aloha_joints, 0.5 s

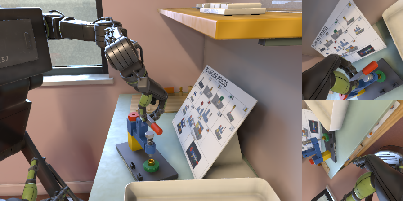R joints 21 32 -12 69 -80 97 -124, 418 -189 101, -41 90 17, 33 32 -89, 96, tips 15 -12 123, 21 106 124, 4 106 125, -13 107 122, -28 104 102. L joints 87 -3 -91 48 61 -107 96, 578 56 198, -27 7 -96, -58 -81 10, 7, tips 15 -34 124, 24 -56 125, 6 -56 125, -10 -43 56, -22 -42 51. Torso joints 458. Base. Camera 888 -500 504, -45 82 -37, 88 47 -3
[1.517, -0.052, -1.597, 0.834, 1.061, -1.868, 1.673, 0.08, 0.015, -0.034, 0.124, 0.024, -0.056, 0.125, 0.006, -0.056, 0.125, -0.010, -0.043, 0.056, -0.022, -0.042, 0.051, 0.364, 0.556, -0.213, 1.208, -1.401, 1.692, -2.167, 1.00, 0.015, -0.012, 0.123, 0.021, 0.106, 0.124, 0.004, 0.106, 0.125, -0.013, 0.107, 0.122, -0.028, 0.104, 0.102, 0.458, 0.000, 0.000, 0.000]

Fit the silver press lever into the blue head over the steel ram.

[1.506, -0.009, -1.613, 0.961, 1.017, -1.862, 1.768, 0.00, 0.015, -0.054, 0.117, 0.021, -0.045, 0.120, 0.005, -0.045, 0.119, -0.010, -0.043, 0.055, -0.022, -0.042, 0.051, 0.364, 0.556, -0.212, 1.208, -1.401, 1.692, -2.167, 1.00, 0.015, -0.012, 0.123, 0.021, 0.106, 0.124, 0.004, 0.106, 0.125, -0.013, 0.107, 0.122, -0.028, 0.104, 0.102, 0.458, 0.000, 0.000, 0.000]
